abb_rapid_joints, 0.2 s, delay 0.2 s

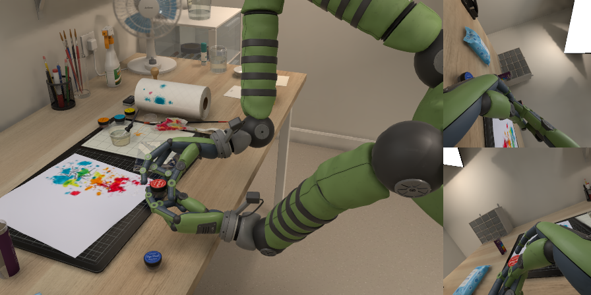R joints 48 44 12 129 -28 -69 39, 614 -403 121, 77 44 -46, 58 -78 22, 34, tips 16 5 146, 15 75 144, 6 34 80. L joints -37 102 9 65 1 -77 75, 607 -416 111, 32 -91 26, -94 -33 4, 10, tips 14 -26 148, 13 -65 145, 6 -37 67. Torso joints 475. Camera 821 330 646, -37 -78 -50, -90 43 1
T_ROB_R: MoveAbsJ [47.6,44.4,11.5,128.5,-27.7,-69.2,38.6], vmax, fine, tool0;
T_ROB_R: g_MoveTo 34.3;
T_ROB_R: Set_thumb [15.9,5.2,145.9];
T_ROB_R: Set_index [15.3,75.2,144.1];
T_ROB_R: Set_middle [6.1,33.8,80.3];
T_ROB_L: MoveAbsJ [-36.6,102.0,8.8,65.1,0.7,-76.9,75.4], vmax, fine, tool0;
T_ROB_L: g_MoveTo 10.2;
T_ROB_L: Set_thumb [14.3,-26.1,148.3];
T_ROB_L: Set_index [13.1,-65.2,145.3];
T_ROB_L: Set_middle [6.1,-37.3,66.7];
Set_torso [475.4];

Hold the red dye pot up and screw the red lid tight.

T_ROB_R: MoveAbsJ [47.9,44.3,11.4,128.2,-29.2,-68.3,39.2], vmax, fine, tool0;
T_ROB_R: g_MoveTo 29.7;
T_ROB_R: Set_thumb [15.0,9.6,145.9];
T_ROB_R: Set_index [15.3,70.2,144.1];
T_ROB_R: Set_middle [6.2,33.3,81.3];
T_ROB_L: g_MoveTo 0.0;
T_ROB_L: Set_thumb [12.7,-50.9,145.2];
T_ROB_L: Set_index [19.0,-28.5,128.3];
T_ROB_L: Set_middle [6.6,-36.4,66.3];
